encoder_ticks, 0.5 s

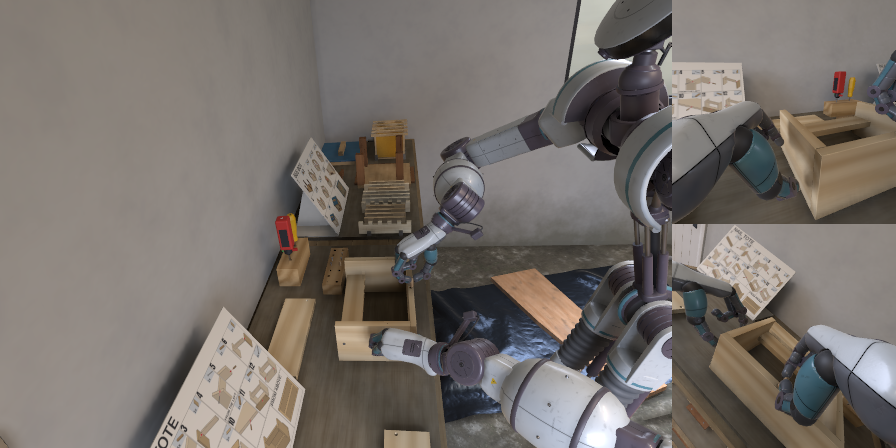R joints 62 43 -76 135 16 -82 69, 509 -9 973, 15 5 -99, 94 29 16, 0, tips 24 44 132, 27 68 135, 9 55 81. L joints 13 57 -30 122 20 -25 67, 563 178 910, 26 -57 -78, -95 1 -33, 41, tips 21 -15 153, 21 -100 155, 9 -54 93. Torso joints 545. Base. Camera 536 945 1704, 14 -86 -49, -99 -11 -9
2750,2534,1179,3587,2229,1120,2829,0,24,44,132,27,68,135,9,55,81,2198,2696,1702,3438,2276,1766,2806,41,21,-15,153,21,-100,155,9,-54,93,545,0,0,2048

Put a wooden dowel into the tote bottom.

2744,2534,1176,3582,2221,1126,2830,1,25,47,131,28,67,134,9,55,81,2198,2696,1702,3438,2276,1766,2806,41,22,-16,154,21,-100,155,9,-54,93,545,0,0,2048
